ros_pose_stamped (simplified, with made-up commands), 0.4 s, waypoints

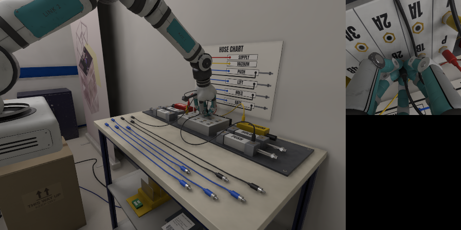R 773 3 71, 33 10 -94, 88 32 35, 6, tips 0 -15 144, 12 -3 146, 6 7 145, -5 7 144, -10 -3 146. Base. Camera 130 -552 324, 59 75 -30, 79 -62 -1
pose: {position: {x: 0.7730, y: 0.0031, z: 0.0712}, orientation: {x: 0.566, y: 0.805, z: 0.140, w: 0.107}}
gripper: {position: 0.0059}
thumb: {thumb_x: 0.0000, thumb_y: -0.0155, thumb_z: 0.1439}
index: {index_x: 0.0118, index_y: -0.0030, index_z: 0.1457}
middle: {middle_x: 0.0056, middle_y: 0.0069, middle_z: 0.1448}
ring: {ring_x: -0.0053, ring_y: 0.0066, ring_z: 0.1442}
little: {little_x: -0.0104, little_y: -0.0034, little_z: 0.1460}
base: {forward: 0.0000, left: 0.0000, turn_left: 0.000}

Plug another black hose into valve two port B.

pose: {position: {x: 0.7731, y: 0.0034, z: 0.0683}, orientation: {x: 0.566, y: 0.806, z: 0.139, w: 0.105}}
gripper: {position: 0.0107}
thumb: {thumb_x: 0.0000, thumb_y: 0.0005, thumb_z: 0.1339}
index: {index_x: -0.0152, index_y: 0.0049, index_z: 0.1247}
middle: {middle_x: -0.0102, middle_y: -0.0139, middle_z: 0.1243}
ring: {ring_x: 0.0096, ring_y: -0.0131, ring_z: 0.1247}
little: {little_x: 0.0171, little_y: 0.0056, little_z: 0.1240}
base: {forward: 0.0001, left: 0.0000, turn_left: 0.000}
